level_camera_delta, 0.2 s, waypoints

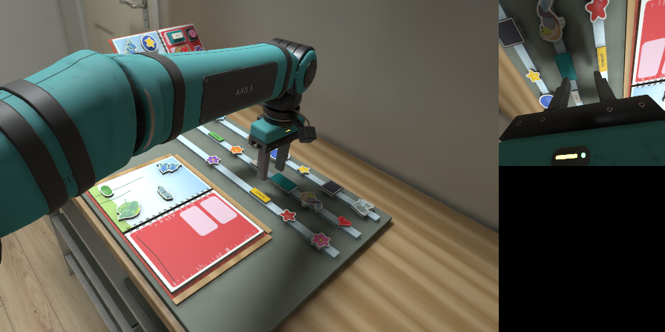R 83 425 581, 0 100 0, -73 -1 -69, 44. Camera 492, 5 59 81, 100 -9 0

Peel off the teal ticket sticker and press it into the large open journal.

R533513507500500499500
